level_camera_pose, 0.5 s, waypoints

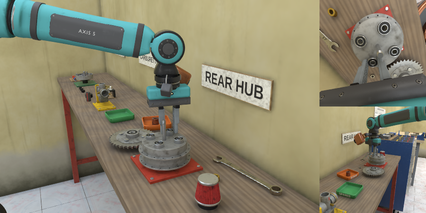R 16 296 738, 0 100 0, -99 0 -16, 24. Camera 385, -1 30 95, 100 3 0
R504574434500600500401500484024

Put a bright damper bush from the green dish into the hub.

R504575434500600500401500484037
